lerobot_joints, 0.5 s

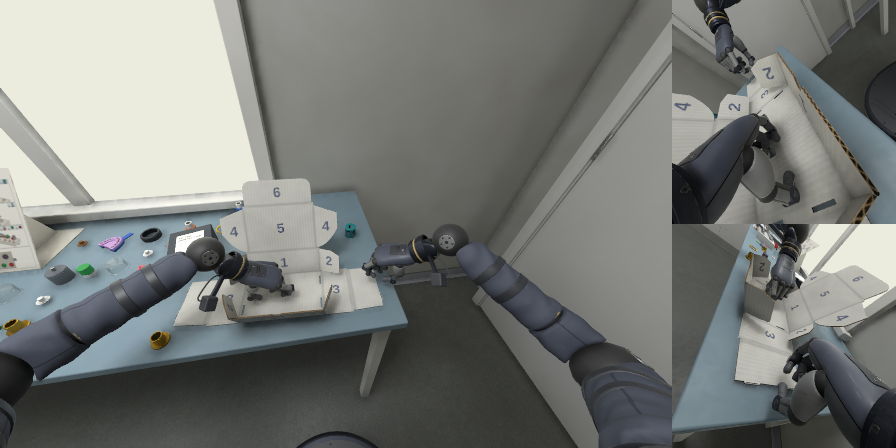R joints 31 47 -33 106 82 -65 -36, 495 -165 29, 6 16 -99, 36 92 17, 6, tips 18 32 107, 18 62 108, 7 44 74, -10 40 66, -22 39 59. L joints 53 47 -65 102 87 -61 -45, 485 129 -1, 9 1 -100, -5 100 1, 31, tips 16 -15 107, 16 -78 107, 6 -43 74, -10 -40 66, -22 -39 60. Torso joints 630. Base. Camera 130 -10 551, 76 -8 -65, -10 -99 0
{"right_j1.pos": 30.7, "right_j2.pos": 46.6, "right_j3.pos": -32.9, "right_j4.pos": 105.8, "right_j5.pos": 82.0, "right_j6.pos": -65.2, "right_j7.pos": -35.8, "right_grip.pos": 6, "right_thumb_x.pos": 17.5, "right_thumb_y.pos": 31.8, "right_thumb_z.pos": 106.6, "right_index_x.pos": 18.0, "right_index_y.pos": 62.5, "right_index_z.pos": 107.6, "right_middle_x.pos": 6.6, "right_middle_y.pos": 43.5, "right_middle_z.pos": 73.7, "right_ring_x.pos": -9.9, "right_ring_y.pos": 40.0, "right_ring_z.pos": 65.9, "right_little_x.pos": -21.6, "right_little_y.pos": 39.1, "right_little_z.pos": 59.4, "left_j1.pos": 53.0, "left_j2.pos": 47.3, "left_j3.pos": -64.9, "left_j4.pos": 102.2, "left_j5.pos": 86.7, "left_j6.pos": -60.7, "left_j7.pos": -45.2, "left_grip.pos": 32, "left_thumb_x.pos": 16.1, "left_thumb_y.pos": -14.9, "left_thumb_z.pos": 107.0, "left_index_x.pos": 16.0, "left_index_y.pos": -77.9, "left_index_z.pos": 106.8, "left_middle_x.pos": 6.2, "left_middle_y.pos": -43.5, "left_middle_z.pos": 74.3, "left_ring_x.pos": -10.0, "left_ring_y.pos": -40.1, "left_ring_z.pos": 66.2, "left_little_x.pos": -21.6, "left_little_y.pos": -39.1, "left_little_z.pos": 59.9, "t1.pos": 629.8, "forward.pos": 0.0, "left.pos": 0.0, "turn_left.pos": 0.0}

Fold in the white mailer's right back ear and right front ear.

{"right_j1.pos": 31.2, "right_j2.pos": 42.5, "right_j3.pos": -33.2, "right_j4.pos": 102.0, "right_j5.pos": 79.3, "right_j6.pos": -64.4, "right_j7.pos": -17.3, "right_grip.pos": 31, "right_thumb_x.pos": 15.1, "right_thumb_y.pos": 15.8, "right_thumb_z.pos": 107.6, "right_index_x.pos": 16.0, "right_index_y.pos": 77.5, "right_index_z.pos": 107.6, "right_middle_x.pos": 6.5, "right_middle_y.pos": 43.5, "right_middle_z.pos": 73.8, "right_ring_x.pos": -9.8, "right_ring_y.pos": 40.0, "right_ring_z.pos": 65.7, "right_little_x.pos": -21.4, "right_little_y.pos": 39.1, "right_little_z.pos": 59.4, "left_j1.pos": 51.9, "left_j2.pos": 46.6, "left_j3.pos": -65.9, "left_j4.pos": 100.5, "left_j5.pos": 86.2, "left_j6.pos": -60.4, "left_j7.pos": -46.2, "left_grip.pos": 42, "left_thumb_x.pos": 18.9, "left_thumb_y.pos": -8.1, "left_thumb_z.pos": 105.2, "left_index_x.pos": 14.0, "left_index_y.pos": -89.9, "left_index_z.pos": 111.8, "left_middle_x.pos": 5.5, "left_middle_y.pos": -43.5, "left_middle_z.pos": 74.5, "left_ring_x.pos": -10.3, "left_ring_y.pos": -40.2, "left_ring_z.pos": 66.4, "left_little_x.pos": -21.2, "left_little_y.pos": -39.2, "left_little_z.pos": 59.8, "t1.pos": 628.6, "forward.pos": 0.0, "left.pos": 0.0, "turn_left.pos": 0.0}
